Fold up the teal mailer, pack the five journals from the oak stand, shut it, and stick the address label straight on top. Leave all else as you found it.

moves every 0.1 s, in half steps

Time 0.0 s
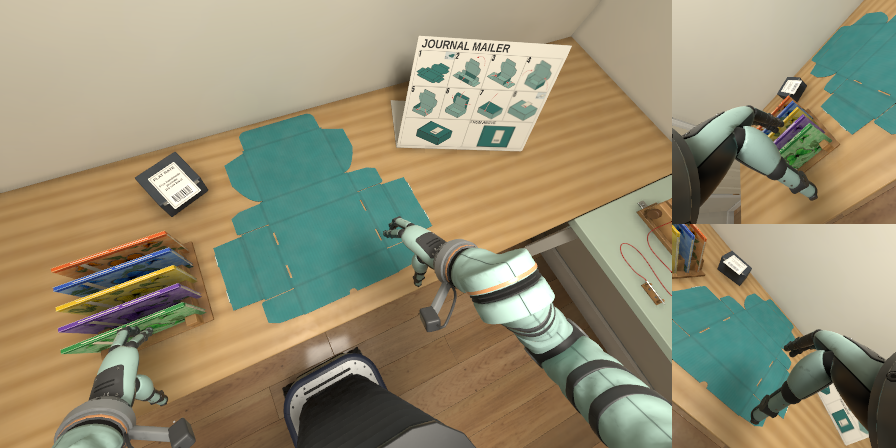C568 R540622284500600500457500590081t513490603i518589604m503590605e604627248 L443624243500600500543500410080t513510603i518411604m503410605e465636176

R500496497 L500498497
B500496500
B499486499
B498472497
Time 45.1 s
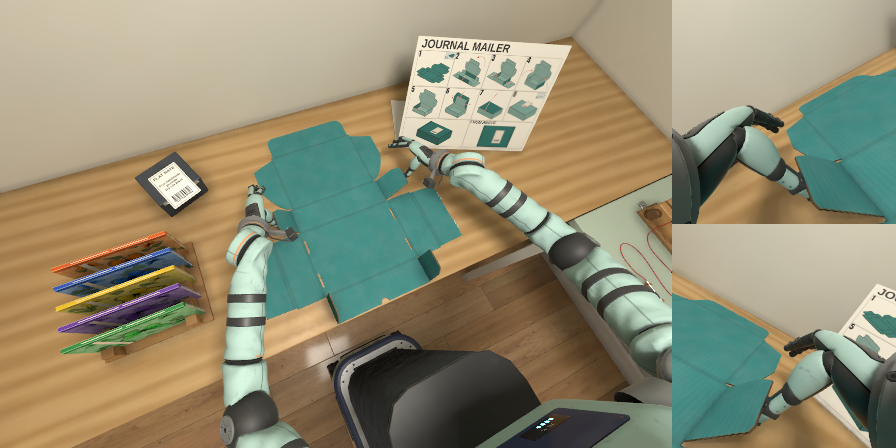C568 R558674367457589511465472589081t511490603i518589604m503590605e643644293 L474674331522590538540527413080t512510603i518411604m503410605e477646219

R438476475502482489500 L562474525496518508500t504501500
R437484474505482487500 L565484525494518512500
R435492470507480485500t502500500 L567494526494520516500
R436506469509480481500 L566506524495520521500
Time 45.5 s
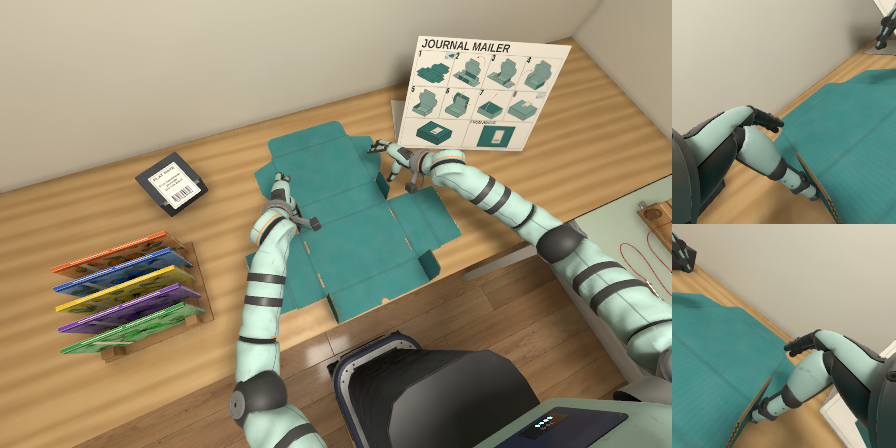C568 R544672361466593508449474582081t514490603i518589604m503590605e634641296 L488672337518594531524526407080t514511603i518411604m503410605e480643227

R439518470512482482500 L564518521495518521500
R446530472513482484500t501500500 L560530519496518522500t501499500
R451540473514480482500 L553538516498520521500
R462544478514482485500 L541544510499518520500t500499500
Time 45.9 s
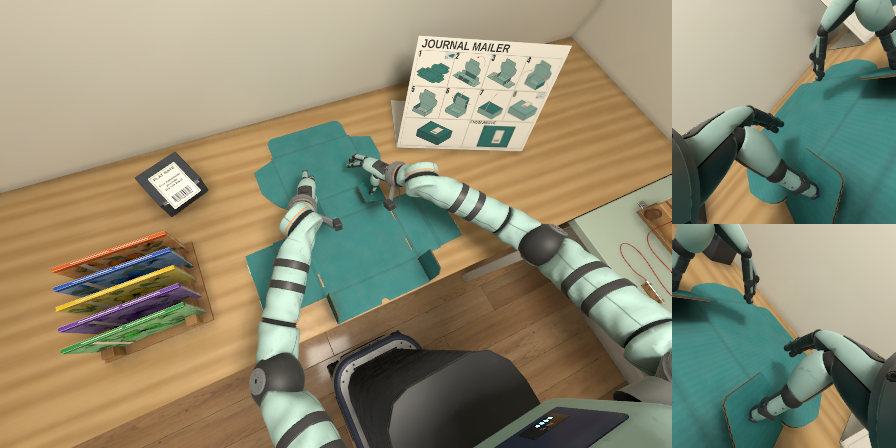C568 R532681356477596514434474570081t514490603i518589604m503590605e623640296 L500680342506596526506526404080t514511603i518411604m503410605e487643234

R476542483512486486500t499500499 L531542505501514519500
R487524489509492491500 L517524500501508512500t499500500
Rt500501500 L506506498
Rt502502501 L499504498500500500500
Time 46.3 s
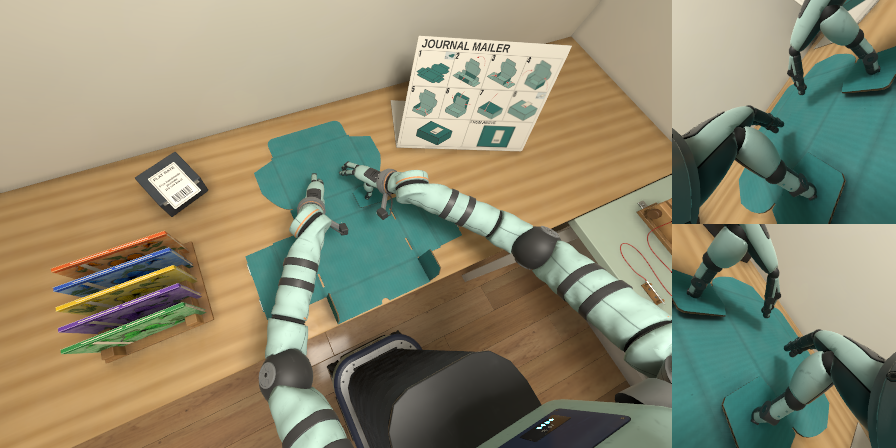C568 R530684354481597518429474565081t512489602i518589604m503590605e619640294 L503684342500597526498526403080t512510603i518411604m503410605e491643236

Rt501503501 Lt501500500
Rt503505501
Rt502506501 L499504498t501500500
hold
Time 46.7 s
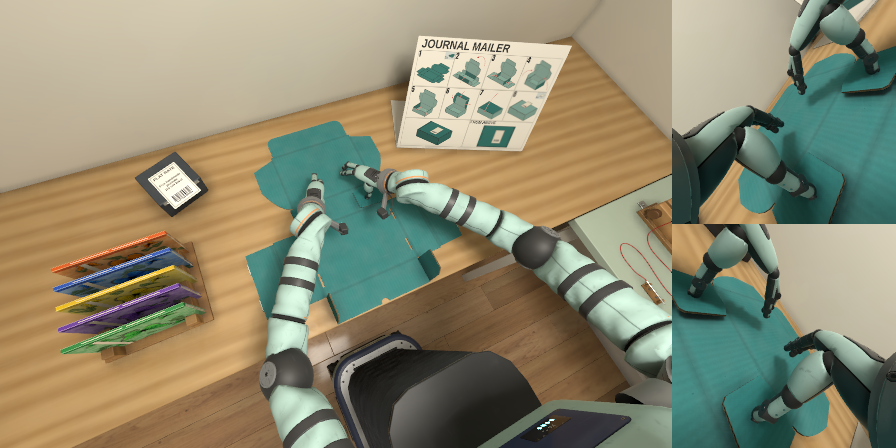C568 R530684354482597517429475566081t513490603i518589604m503590605e618640295 L503684342500597525498525403080t512510603i518411604m503410605e491643236

Lt502500499
Rt502504501
R501492502 L497490500t503499500
R501462502 L497460500t504498500
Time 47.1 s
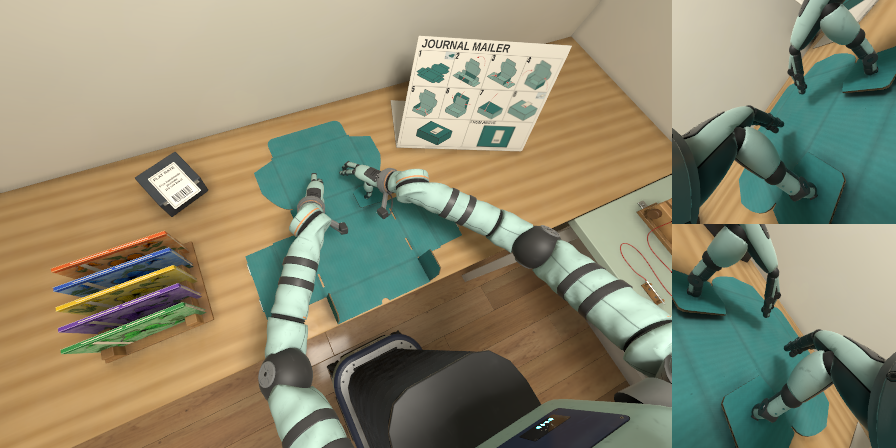C568 R530683354482597517429475566081t514493603i518589604m503590605e619640295 L503683343500597525498525403080t514510602i518411604m503410605e491643236

R507428503502506503500 L492426496503494500500t502497501
R520404503502512503500 L485404489503488500500t501496501
R537404503502518503500t499498501e532478517 L472404478504482499500t499500501
R560422504502526503500t499496500 L455422461504474499500t498502501
